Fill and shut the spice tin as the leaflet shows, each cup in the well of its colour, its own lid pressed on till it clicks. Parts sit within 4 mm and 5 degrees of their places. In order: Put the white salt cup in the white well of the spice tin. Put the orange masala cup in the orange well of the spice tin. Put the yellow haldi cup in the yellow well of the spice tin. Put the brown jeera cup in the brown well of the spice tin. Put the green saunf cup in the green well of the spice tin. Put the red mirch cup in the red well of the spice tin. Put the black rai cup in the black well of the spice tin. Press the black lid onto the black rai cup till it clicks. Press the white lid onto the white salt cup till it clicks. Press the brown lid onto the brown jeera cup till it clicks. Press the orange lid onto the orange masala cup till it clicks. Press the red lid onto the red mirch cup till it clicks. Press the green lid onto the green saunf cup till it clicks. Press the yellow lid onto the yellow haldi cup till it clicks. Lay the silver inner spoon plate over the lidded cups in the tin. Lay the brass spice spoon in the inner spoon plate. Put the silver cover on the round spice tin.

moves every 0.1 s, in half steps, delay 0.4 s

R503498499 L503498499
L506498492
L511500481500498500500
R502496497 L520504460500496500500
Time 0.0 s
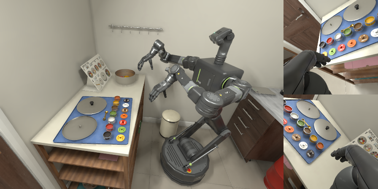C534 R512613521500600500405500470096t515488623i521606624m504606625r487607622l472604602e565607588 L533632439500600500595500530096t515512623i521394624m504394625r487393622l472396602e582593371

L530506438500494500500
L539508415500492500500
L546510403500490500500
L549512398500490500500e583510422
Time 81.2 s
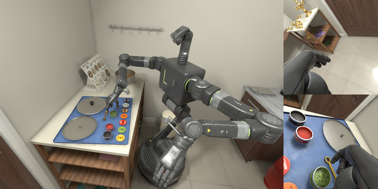C534 R450669445500600500422500438042t515508624i514586625m506543574r490541566l479540560e464603539 L530645323500600500572500570096t515512623i521394624m504394625r487393622l472396602e627596340

hold
hold
Rt500503500i500498500
Rt500505500i500496500
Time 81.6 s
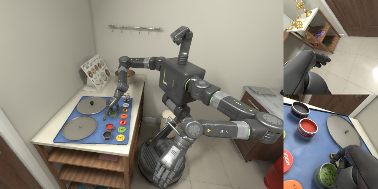C534 R450678445500600501422500437042t515508624i514586625m506543574r490541566l479540560e464608537 L530645323500600500572500570096t515512623i521394624m504394625r487393622l472396602e627596340

Ri500496500
Rt500504500i500496500
Rt500503500i500495500
Rt500503500i500495500
Rt500499500i500499500
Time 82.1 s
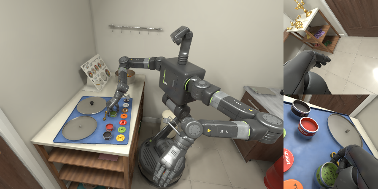C534 R450678446500600500422500438039t515510624i514584625m506543574r490541566l479540560e465608537 L530645323500600500572500570096t515512623i521394624m504394625r487393622l472396602e627596340

Rt501507499i501493499m500500499r500500499l500500499
Rt501515498i502485498m500500497r500500497l500500497
Rt501521497i502480497
Rm500500497r500500497l501500497
Rt501522496i502479496m500500497r500500497l501501498
Rm500500497l501501498
Rm500500497r500500497l500500498
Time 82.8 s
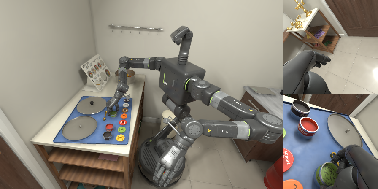C534 R450678446500600501422500438031t515514624i515578625m506543572r490541564l479540558e465608537 L530645323500600500572500570096t515512623i521394624m504394625r487393622l472396602e627596340

Rm500500497l500500498
Rm500500497r500501497l500500498
R499492502
R499480502m500500497r500501498l500501498e498482503
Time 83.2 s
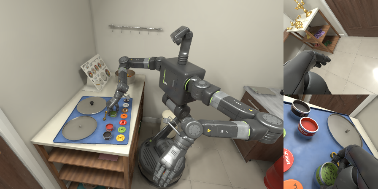C534 R450678446500600500422500438031t515515624i514578625m506543569r490541561l479540555e465608537 L530645323500600500572500570096t515512623i521394624m504394625r487393622l472396602e627596340

R499456502
R501430503m500501498r499501498
R502404511
R504392522500498500500e509442533
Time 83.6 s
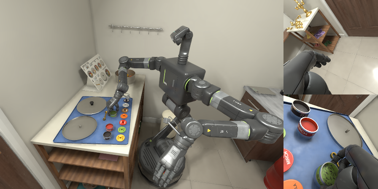C534 R450678446500600500422500438031t515515624i514578625m506543565r490541558l479540553e465608537 L530645323500600500572500570096t515512623i521394624m504394625r487393622l472396602e627596340

R505394545e519442550
R508406566500496500500
R512426588498496499500
R513448604499494497500
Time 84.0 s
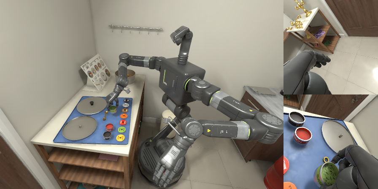C534 R450666446500600500422500438031t515515624i514578625m506544563r490542556l478541551e464601539 L530645323500600500572500570096t515512623i521394624m504394625r487393622l472396602e627596340

R515470615501494498500
R517486616500494500500
R516496618500494500500
R516500618501494498500
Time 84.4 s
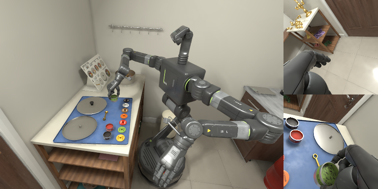C534 R452646460499600500423499436031t515515624i514578625m506544563r490542556l478541551e470592553 L530646323500600500572500570096t515512623i521394624m504394625r487393622l472396602e627595340

R516500618501494498500
R516500618501494498500
R514498617500494500500e627526559
R514500617500494500500e626528546
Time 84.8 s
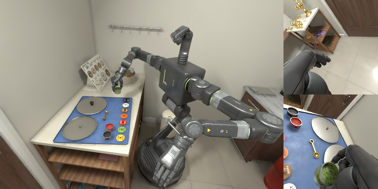C534 R455644480499600500426499433031t515515624i514578625m506544563r490542556l478541551e487594575 L530645323500600500572500570096t515512623i521394624m504394625r487393622l472396602e627595340

R515500615501494498500e620532534
R514498617501494498500e613530523
R512500616503494499500
R514500617503494499500
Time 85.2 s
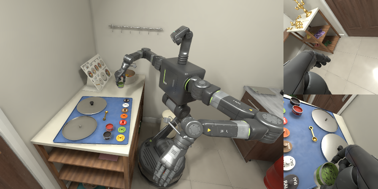C534 R458644504500600500429500430031t515515624i514578625m506544563r490542556l478541551e512598590 L530645323500600500572500570096t515512623i521394624m504394625r487393622l472396602e627596340

R514500617501494498500
R514498617500494500500e571524496
R514500617500494500500
R515500615503492499500
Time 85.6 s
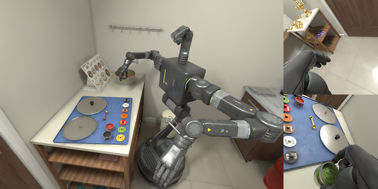C534 R462644530500600500432500427031t515515624i514578625m506544563r490542556l478541551e535604595 L530645323500600500572500570096t515512623i521394624m504394625r487393622l472396602e627595340

R514498617503494499500
R514500614501494498500e525510495
R512500616501494498500e512512496
R512502616500494500500
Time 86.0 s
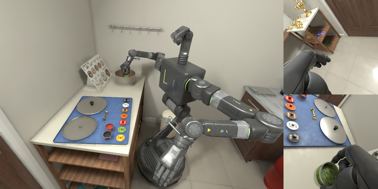C534 R465644553500600499435499424031t515515624i514578625m506544563r490542556l478541551e550609595 L530645323500600500572500570096t515512623i521394624m504394625r487393622l472396602e627596340

R514510610501494498500
R513524597501494498500
R510530570
R503532538
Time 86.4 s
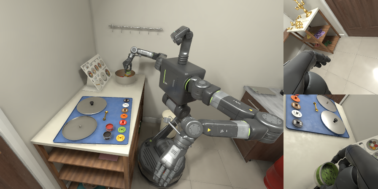C534 R468644576500600500438500421031t515515624i514578625m506544563r490542556l478541551e555611594 L530645323500600500572500570096t515512623i521394624m504394625r487393622l472396602e627596340

R500522514
hold
R498500499
hold
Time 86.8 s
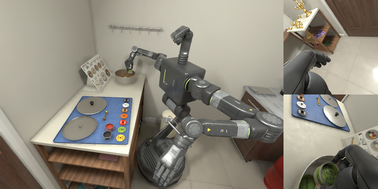C534 R471649594500600499441499420031t515515624i514578625m506544563r490542556l478541551e555611594 L530645323500600500572500570096t515512623i521394624m504394625r487393622l472396602e627596340

hold
hold
R498498496
R497498493
R497498493
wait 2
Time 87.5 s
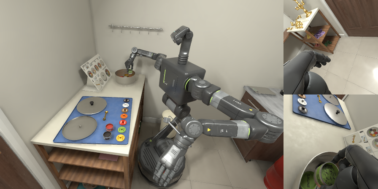C534 R471651595500600500441500420031t515515624i514578625m506544563r490542556l478541551e554611594 L530645323500600500572500570096t515512623i521394624m504394625r487393622l472396602e627596340

R499510497
R499524497502500501500
R498548499
R498568499
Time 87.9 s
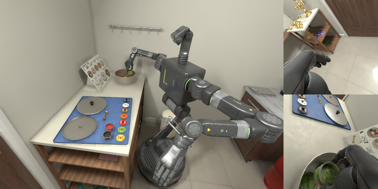C534 R471651594500600500441500420031t515515624i514578625m506544563r490542556l478541551e554611594 L530645323500600500572500570096t515512623i521394624m504394625r487393622l472396602e627596340

R498584499e502528494
R498584499e500532493
R498572499
R498558499
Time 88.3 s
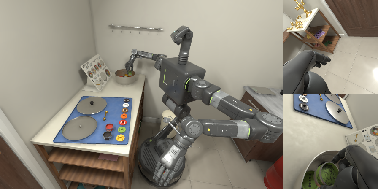C534 R471658594500600500441500419031t515515624i514578625m506544563r490542556l478541551e555612594 L530645323500600500572500570096t515512623i521394624m504394625r487393622l472396602e627596340

R499540497
R498526499
R498512499
R498504499
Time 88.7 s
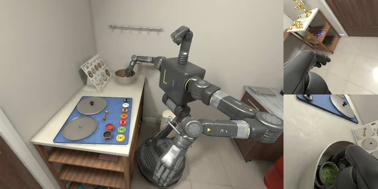C534 R471674594500600500441500419031t515515624i514578625m506544563r490542556l478541551e555618593 L530645323500600500572500570096t515512623i521394624m504394625r487393622l472396602e627596340

hold
hold
Rt500511499i501489499
Rt501500500i500499500
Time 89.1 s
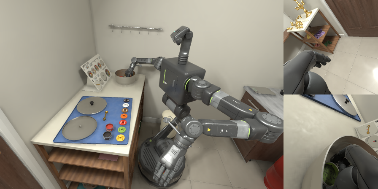C534 R471678594500600500441500420031t515515624i514578625m506544563r490542556l478541551e554620592 L530645323500600500572500570096t515512623i521394624m504394625r487393622l472396602e627596340

Rt500499500i500501500
Rt500499500i500502500
Rt500499500i500502500
Rt500498500i500502500
Rt500496500i500504500m500499504r500500503l500500502
Rt500497500m500500506r500499504l500499503
Rt500499500i501502500m500500506r500498507l501498506
Ri501500500m500500506l501498505
Rm500500505r500500504l500500503
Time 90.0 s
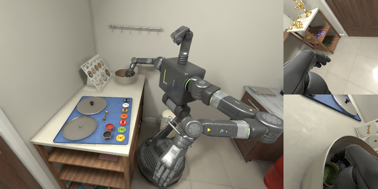C534 R471679594500600500441500419036t515512624i514582625m506544563r490542556l478541551e554620592 L530645323500600500572500570096t515512623i521394624m504394625r487393622l472396602e627596340

Rm500500504r500500502l500500502
Rr500500502l500500502
hold
Rr500500501
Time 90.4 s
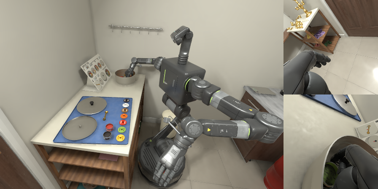C534 R471679594500600500441500420039t515510624i515584625m506544570r490540563l479539557e554620592 L530645323500600500572500570096t515512623i521394624m504394625r487393622l472396602e627596340

R498496499
R498486499
R498468499
R498440499
R499414497t500498500i500502500
R498394492500498500500
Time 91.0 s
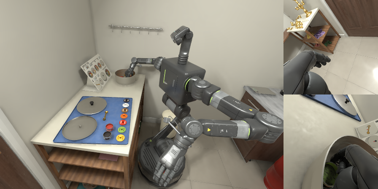C534 R471679594500600500441500420039t515510624i515584625m506544574r490540566l478539559e554620592 L530645323500600500572500570096t515512623i521394624m504394625r487393622l472396602e627596340

R498390479500494500500e501474506
R493410447502488501500e498486503
R489436414502480504500
R487468389504474505500
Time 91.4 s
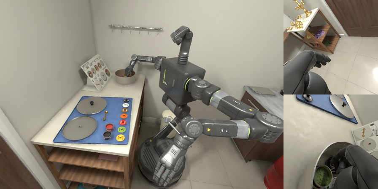C534 R471668594499600501441500420039t515510624i515584625m506544574r490540566l478539559e555616593 L530645323500600500572500570096t515512623i521394624m504394625r487393622l472396602e627596340

R487488382503470507500
R487500379503470507500
R485500378502470508500e469502503
R487500379502470508500e463498504
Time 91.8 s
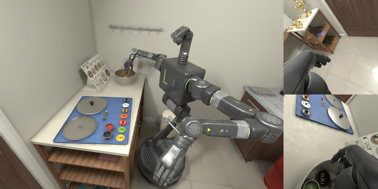C534 R470650585498600502447500415042t515508624i515586625m506544574r490540566l478539559e555612594 L530645323500600500572500570096t515512623i521394624m504394625r487393622l472396602e627596340

R486498376502470508500e453496504
R487500379500470507500e442488503
R487500379500470507500e431486501
R487500379500470507500e425484499
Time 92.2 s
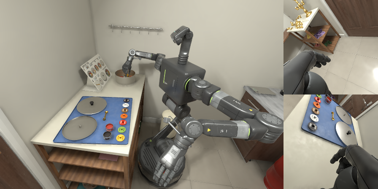C534 R468649562493600503465501406042t515508624i515586625m506544574r490540566l478539559e551611594 L530645323500600500572500570096t515512623i521394624m504394625r487393622l472396602e627596340

R485498380500472510500
R484498379499472509500
R485500380499470509500
R487500379497470508500
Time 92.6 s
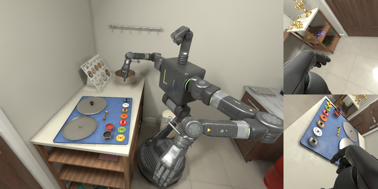C534 R465649541487599502483500402042t515508624i515586625m506544574r490540566l478539559e539609595 L530645323500600500572500570096t515512623i521394624m504394625r487393622l472396602e627596340

R487500379499470509500
R487500379497470508500
R485500380497470508500
R484500382496472509500
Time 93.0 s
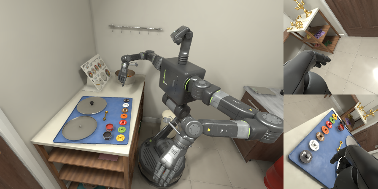C534 R462649514481598500505501400042t515508624i515586625m506544574r490540566l478539559e520603593 L530645323500600500572500570096t515512623i521394624m504394625r487393622l472396602e627596340

R484498379496472509500e400464416
R485498380494470508500e405466405
R485498380494470508500
R484500382494470508500
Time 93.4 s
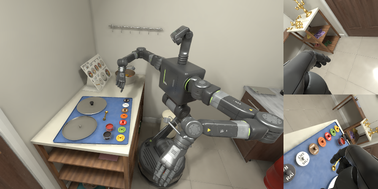C534 R460649490477597494526500403042t515508624i515586625m506544574r490540566l478539559e498596583 L530645323500600500572500570096t515512623i521394624m504394625r487393622l472396602e627595340

R484500382494470508500
R484500382495470507500
R486502383495472507500e448504389
R488506384493472507500e458514388
